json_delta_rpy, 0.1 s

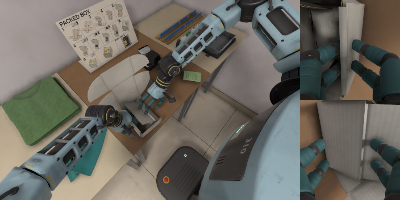R 429 -15 84, 5 52 -86, 6 85 52, 62, tips 19 -42 131, 19 36 132, -19 41 131, -19 -42 131. L 435 99 71, -2 -35 -94, 5 93 -35, 3, tips 18 9 130, 19 -10 132, -19 -11 131, -19 8 130. Base. Camera 209 185 654, 37 -35 -86, -72 -70 -2

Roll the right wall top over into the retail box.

{"right": {"grip": 0.62, "index": {"index_x": 0.0, "index_y": 1.1, "index_z": -0.3}, "middle": {"middle_x": 0.0, "middle_y": 1.2, "middle_z": 0.4}}, "left": {"grip": 0.00}}
